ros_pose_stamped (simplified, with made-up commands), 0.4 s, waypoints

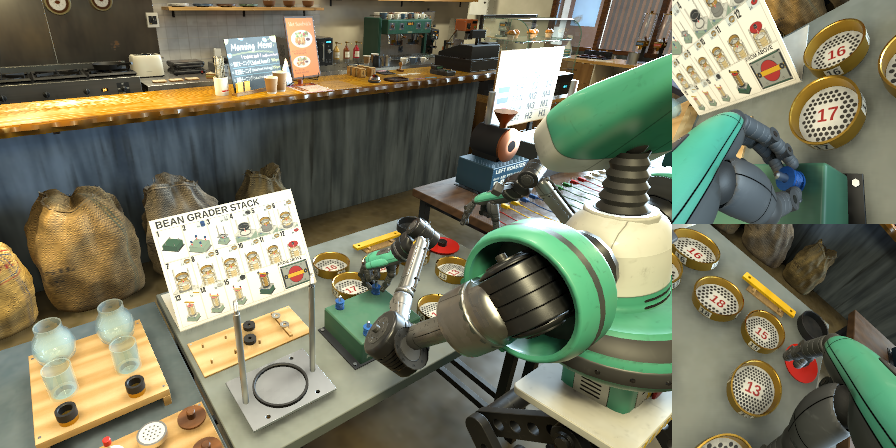R 464 -248 218, 0 0 -100, 100 0 0, 96, tips 15 -12 123, 23 106 124, 6 106 125, -10 40 67, -21 39 62. L 545 55 93, 1 5 -100, -86 -50 -4, 17, tips 14 -30 124, 24 -60 125, 6 -63 125, -10 -43 56, -22 -42 51. Base. Camera -212 717 790, 73 -51 -45, -56 -83 1
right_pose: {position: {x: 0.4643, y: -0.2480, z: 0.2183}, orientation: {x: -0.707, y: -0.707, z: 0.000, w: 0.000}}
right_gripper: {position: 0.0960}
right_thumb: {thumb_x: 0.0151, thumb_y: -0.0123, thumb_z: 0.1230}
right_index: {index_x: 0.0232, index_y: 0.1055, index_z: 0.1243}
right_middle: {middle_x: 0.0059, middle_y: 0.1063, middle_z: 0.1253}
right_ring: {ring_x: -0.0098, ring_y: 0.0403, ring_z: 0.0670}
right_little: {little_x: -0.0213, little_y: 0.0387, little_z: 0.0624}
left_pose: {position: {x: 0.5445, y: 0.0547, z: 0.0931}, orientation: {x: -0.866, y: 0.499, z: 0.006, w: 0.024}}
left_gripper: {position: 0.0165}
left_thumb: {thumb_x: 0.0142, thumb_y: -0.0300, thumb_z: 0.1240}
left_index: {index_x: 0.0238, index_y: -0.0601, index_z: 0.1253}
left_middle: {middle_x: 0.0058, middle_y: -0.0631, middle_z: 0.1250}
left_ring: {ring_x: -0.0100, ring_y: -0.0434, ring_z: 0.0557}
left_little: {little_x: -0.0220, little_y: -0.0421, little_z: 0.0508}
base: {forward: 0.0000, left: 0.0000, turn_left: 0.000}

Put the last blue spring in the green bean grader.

right_thumb: {thumb_x: 0.0149, thumb_y: -0.0120, thumb_z: 0.1231}
right_index: {index_x: 0.0231, index_y: 0.1056, index_z: 0.1243}
right_ring: {ring_x: -0.0098, ring_y: 0.0403, ring_z: 0.0666}
right_little: {little_x: -0.0213, little_y: 0.0387, little_z: 0.0605}
left_gripper: {position: 0.0245}
left_thumb: {thumb_x: 0.0141, thumb_y: -0.0249, thumb_z: 0.1240}
left_index: {index_x: 0.0238, index_y: -0.0666, index_z: 0.1255}
left_middle: {middle_x: 0.0058, middle_y: -0.0684, middle_z: 0.1252}
left_ring: {ring_x: -0.0102, ring_y: -0.0436, ring_z: 0.0556}
left_little: {little_x: -0.0216, little_y: -0.0421, little_z: 0.0507}
base: {forward: 0.0000, left: -0.0001, turn_left: 0.000}
